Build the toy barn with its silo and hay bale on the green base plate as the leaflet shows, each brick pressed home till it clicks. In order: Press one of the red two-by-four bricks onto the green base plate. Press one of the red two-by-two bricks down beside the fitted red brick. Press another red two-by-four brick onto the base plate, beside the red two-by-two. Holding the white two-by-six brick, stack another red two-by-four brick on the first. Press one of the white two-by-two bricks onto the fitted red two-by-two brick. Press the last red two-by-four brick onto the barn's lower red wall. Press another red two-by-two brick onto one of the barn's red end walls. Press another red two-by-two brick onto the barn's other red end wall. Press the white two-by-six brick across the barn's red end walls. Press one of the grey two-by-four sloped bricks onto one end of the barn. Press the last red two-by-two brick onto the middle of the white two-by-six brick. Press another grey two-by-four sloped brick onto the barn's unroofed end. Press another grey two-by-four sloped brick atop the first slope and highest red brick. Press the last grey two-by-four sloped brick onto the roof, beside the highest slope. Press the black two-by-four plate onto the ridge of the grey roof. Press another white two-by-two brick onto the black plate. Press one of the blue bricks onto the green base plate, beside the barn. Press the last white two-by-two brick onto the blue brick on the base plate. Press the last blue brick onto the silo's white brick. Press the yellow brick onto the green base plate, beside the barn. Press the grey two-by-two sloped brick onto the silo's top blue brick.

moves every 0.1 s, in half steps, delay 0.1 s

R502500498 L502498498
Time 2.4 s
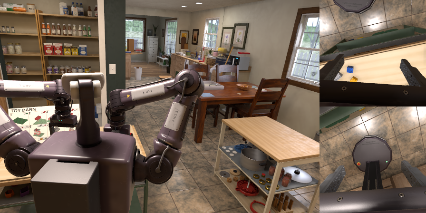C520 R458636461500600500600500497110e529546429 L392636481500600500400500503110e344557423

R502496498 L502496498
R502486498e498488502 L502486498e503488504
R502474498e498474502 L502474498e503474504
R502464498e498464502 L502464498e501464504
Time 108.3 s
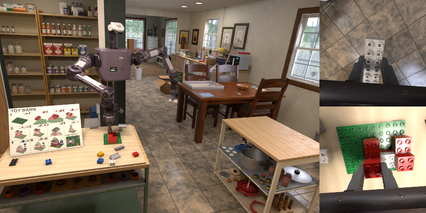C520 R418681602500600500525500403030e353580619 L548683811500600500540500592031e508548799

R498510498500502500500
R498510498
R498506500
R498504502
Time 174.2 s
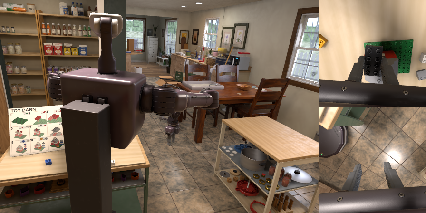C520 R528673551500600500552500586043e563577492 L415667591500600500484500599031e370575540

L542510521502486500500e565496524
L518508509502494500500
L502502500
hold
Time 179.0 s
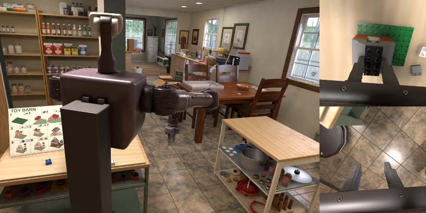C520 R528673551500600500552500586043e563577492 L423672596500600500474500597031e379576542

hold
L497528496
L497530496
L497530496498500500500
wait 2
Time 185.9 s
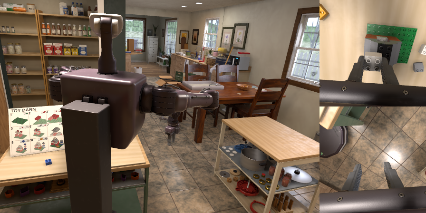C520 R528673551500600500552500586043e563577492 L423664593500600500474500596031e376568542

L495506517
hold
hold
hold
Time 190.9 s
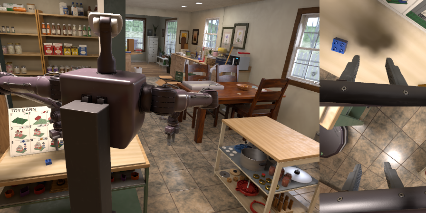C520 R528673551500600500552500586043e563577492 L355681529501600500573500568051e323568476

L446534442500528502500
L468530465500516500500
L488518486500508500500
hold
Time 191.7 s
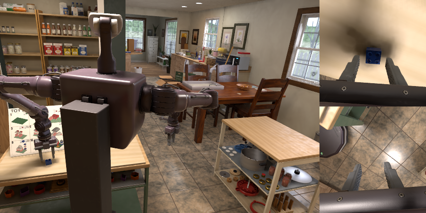C520 R528673551500600500552500586043e563577492 L345689518500600500584500553051e323566470

L502498500
L502496502
hold
L504498497
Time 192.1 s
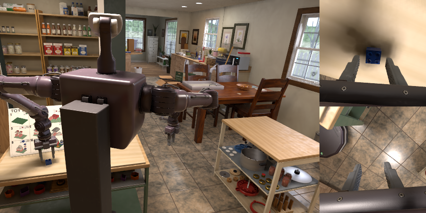C520 R528673551500600500552500586043e563577492 L345689519500600500584500554051e323566470

hold
hold
L500514498e498498527
L500530498e501498544
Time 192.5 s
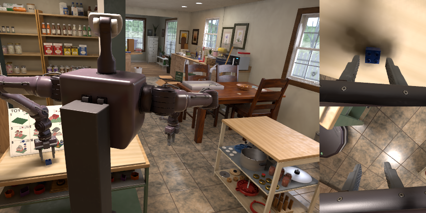C520 R528672551500600500552500586043e563577492 L345689519500600500584500554051e323566472

L502532498e501502542
L502524498502498500460e505504532
L502512498502500500460
L501500496500500500460
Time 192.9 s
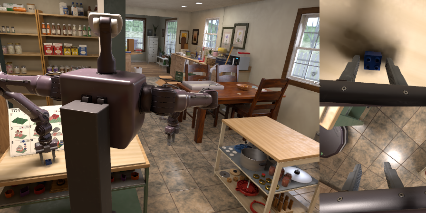C520 R528673551500600500552500586043e563577492 L345696518500600500584500554051e323566478

hold
L500498498
L500500500500500500465
hold
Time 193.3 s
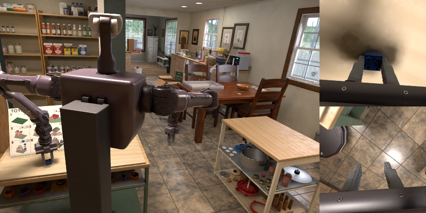C520 R528672551500600500552500586043e563577492 L345696518500600500584500554031e323566478

hold
L502494500
L502472502
L501450508500504500500
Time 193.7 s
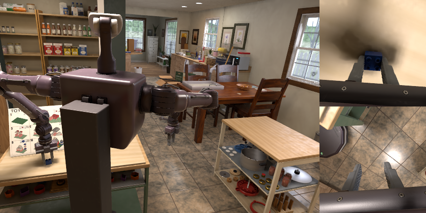C520 R528673551500600500552500586043e563577492 L345693519500600500584500554031e323565476

L503446542500516500500
L505456578500528500500
L505472580500526500500
L506486560500520500500
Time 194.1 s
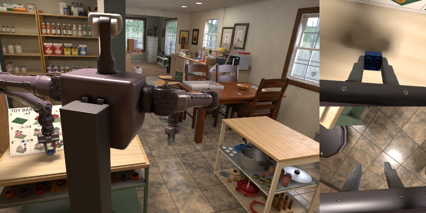C520 R528673551500600500552500586043e563577492 L345684533501600500592499540031e323566480

L503494528
hold
L501496494
hold
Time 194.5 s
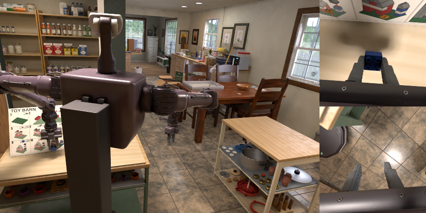C520 R528672551500600500552500586043e563577492 L345683536501600500593499536031e324566482

B500499500
B502495501
B505488504
L504498499500502502500 B509480508
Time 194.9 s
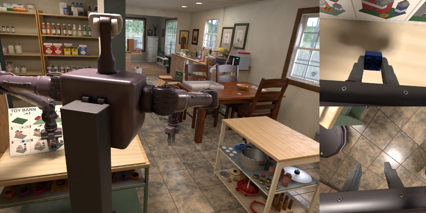C520 R529672552501600500551500586043e566577493 L347684536501600500593499536031e326567482

L508496499 B512472511
B515464513
B518457515
B521451518
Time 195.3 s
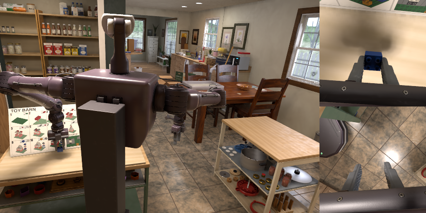C520 R542673558500600500548500588043e580577500 L360683535500600500592500539031e341567481

B523446520
B524443521
B525440522
B527439522
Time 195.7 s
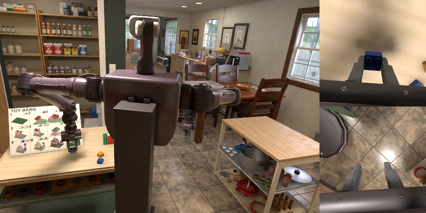C520 R561673569500600500542500591043e603577514 L382684534500600500589500545031e366567478

B527438522
B526439523
B525441522
B525443521
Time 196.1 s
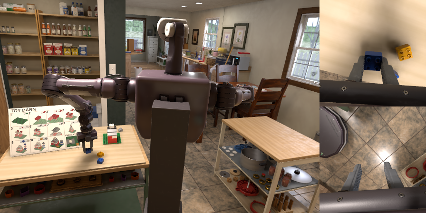C520 R581673582500600500535500594043e626577530 L405683535500600500586500551031e392567478

B523447519
B520453517
B517459515
B514466513
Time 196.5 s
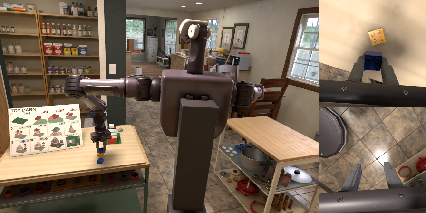C520 R597673593500600500530500595043e644577543 L423683536500600500583500556031e413567479

B511473510
B508481507
B505489504
B503496502
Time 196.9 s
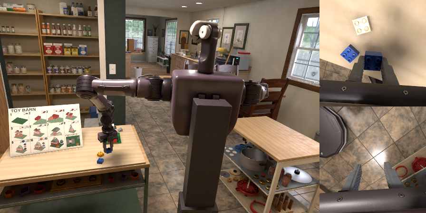C520 R603673598500600500528500596043e652577549 L430683537500600500582500558031e422567479

B506498503
B513495508
B521491512
B528487516
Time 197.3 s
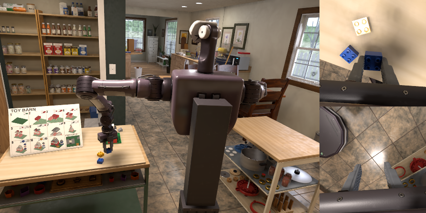C520 R601672604500600501526499597043e652577557 L430684539500600500580500560031e424567482

B535484519
B540482522
B544481525
B546481527
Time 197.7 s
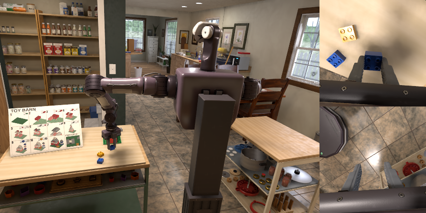C520 R600673625500600500519500598043e653577581 L434683549500600500576500565031e431567491

B548480527
B548480527
B547480527
B544481525
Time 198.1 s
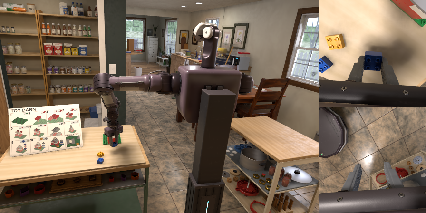C520 R594673650500600500511500599043e651577611 L435684560500600500570500571031e438567502

B540483523
B536485520
B530487517
B523490513
